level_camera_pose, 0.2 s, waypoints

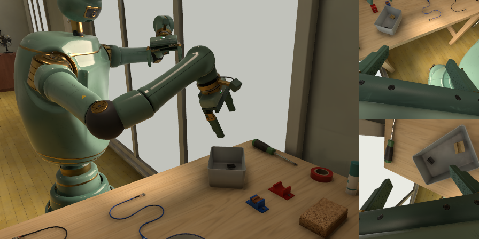R 130 286 805, 38 89 24, -41 40 -82, 110. L -65 141 1118, 2 65 -76, -100 8 4, 110. Camera 468, -1 33 95, 100 4 0
R532571451538589524459540418110 L484535529502565424400508504110

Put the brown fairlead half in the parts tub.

R545589427535590474427509432110
